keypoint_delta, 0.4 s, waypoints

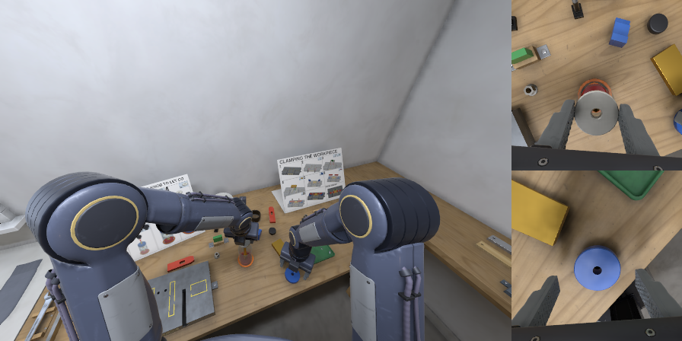R 146 692 310, 0 100 0, 87 0 -49, 82. L -43 591 374, 4 97 25, 99 0 -13, 47. Base. Camera 749, 0 58 81, 100 0 0

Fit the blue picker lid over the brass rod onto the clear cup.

R500535500499499500499499500 L500517500491500501510500499 B500500500
